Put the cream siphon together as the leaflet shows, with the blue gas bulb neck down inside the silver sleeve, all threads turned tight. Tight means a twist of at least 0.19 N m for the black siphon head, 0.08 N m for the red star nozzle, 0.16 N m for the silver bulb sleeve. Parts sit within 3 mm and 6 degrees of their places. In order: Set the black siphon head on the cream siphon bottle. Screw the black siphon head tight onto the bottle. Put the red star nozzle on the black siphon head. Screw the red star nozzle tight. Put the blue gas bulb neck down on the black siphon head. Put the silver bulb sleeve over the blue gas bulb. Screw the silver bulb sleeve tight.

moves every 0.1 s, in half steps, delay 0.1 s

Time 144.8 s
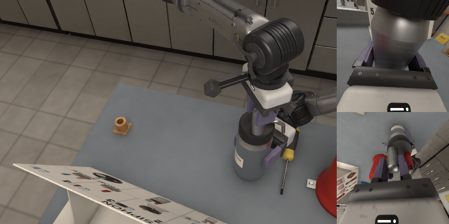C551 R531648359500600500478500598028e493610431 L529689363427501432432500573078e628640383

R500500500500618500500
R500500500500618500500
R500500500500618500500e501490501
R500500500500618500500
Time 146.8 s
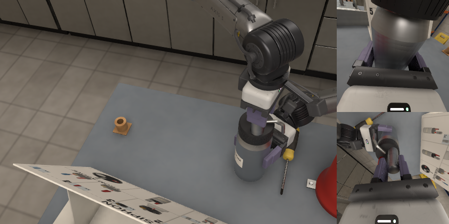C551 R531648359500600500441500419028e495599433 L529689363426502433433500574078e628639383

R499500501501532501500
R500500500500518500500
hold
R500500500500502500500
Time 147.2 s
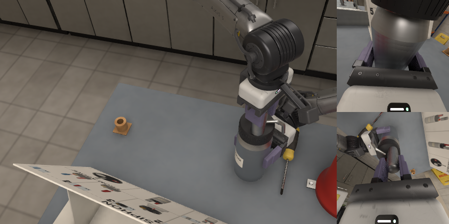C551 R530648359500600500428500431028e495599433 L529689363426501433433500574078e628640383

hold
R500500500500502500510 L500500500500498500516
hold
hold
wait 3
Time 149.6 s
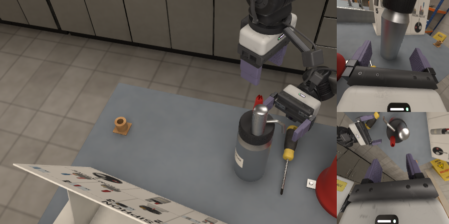C551 R531628372500600500427500431060e490586442 L548685380427501432432500573094e643639381

hold
hold
hold
hold
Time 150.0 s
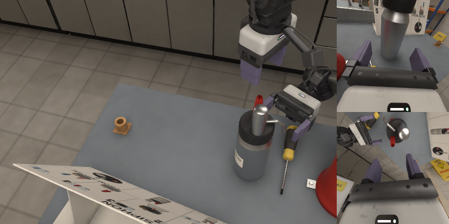C551 R531628372500600500427500431060e490587442 L548685380427501432432500573094e643639381

done
